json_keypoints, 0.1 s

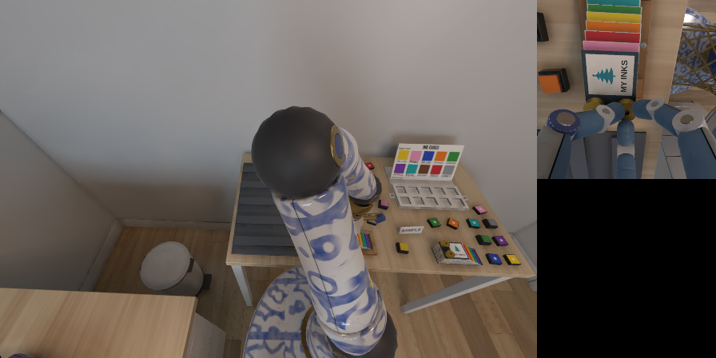R 322 -53 82, 0 0 -100, -88 48 0, 11, tips 0 -11 145, 13 8 147, -13 7 147. Base. Camera 15 153 742, 62 1 -78, 2 -100 0
{"arm": {"points": [322.4, -52.9, 202.0, 335.8, -60.6, 82.0, 308.7, -45.7, 82.0], "thumb": [0.0, -10.8, 145.2], "index": [13.0, 7.6, 147.1], "middle": [-12.9, 6.5, 147.4]}, "base": [0.0, 0.0, 0.000]}

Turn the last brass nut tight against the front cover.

{"arm": {"points": [322.3, -52.8, 200.9, 336.8, -61.2, 80.9, 307.7, -45.0, 80.9], "thumb": [0.0, -16.3, 147.2], "index": [12.1, 8.2, 146.4], "middle": [-13.9, 6.0, 146.4]}, "base": [0.1, 0.0, 0.000]}
